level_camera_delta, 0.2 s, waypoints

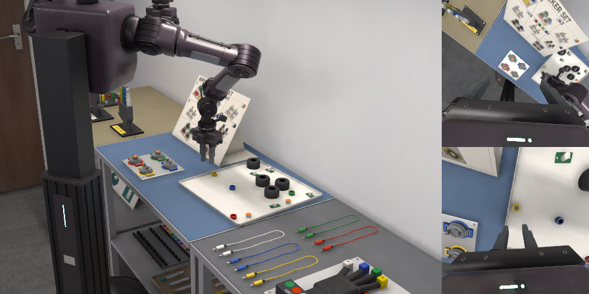R -51 887 2010, 0 100 0, 79 0 -62, 29. L -227 470 2221, 0 100 0, 91 0 -41, 110. Base. Camera 971, 0 38 92, 100 0 0

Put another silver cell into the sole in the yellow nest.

R558501414500551500500 L500500501500500500500 B499500500
